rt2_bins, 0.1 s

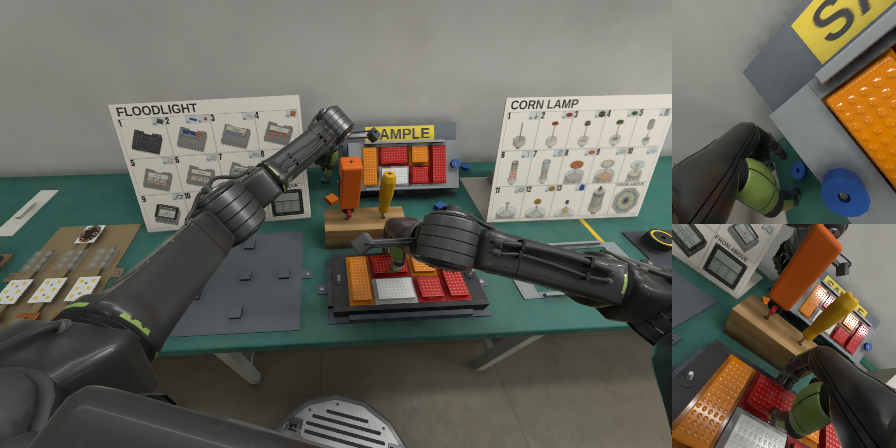R 422 -33 62, 1 2 -100, 97 26 2, 30, tips 15 24 124, 23 69 125, 6 69 125, -10 41 66, -21 39 59. L 706 180 40, -6 13 -99, -92 -38 1, 25, tips 15 -19 125, 15 -75 126, 6 -43 74, -10 -40 66, -21 -39 60. Base. Head 12 48. Camera 101 16 509, 65 14 -75, 21 -98 0

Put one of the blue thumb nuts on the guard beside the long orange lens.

0 128 128 126 128 128 128 194 128 129 128 127 127 128 128 126 128 128 128 128 128 128 128 128 128 128 128 128 128 188 128 128 128 128 128 128 128 128 128 128 128 128 128 128 128 128 128 128 128 128
